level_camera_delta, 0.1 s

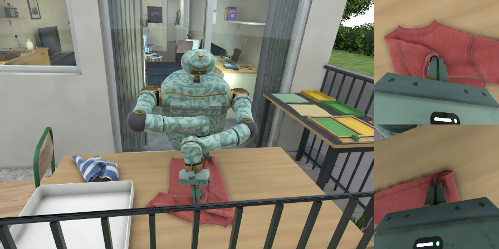R 126 658 985, 20 97 10, 98 -20 3, 3. L 65 652 679, 14 94 -32, -93 24 29, 3. Base. Camera 1461, 2 43 90, 100 -4 0

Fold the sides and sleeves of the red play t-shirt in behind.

R499500500500500500510 L498500500499500500507
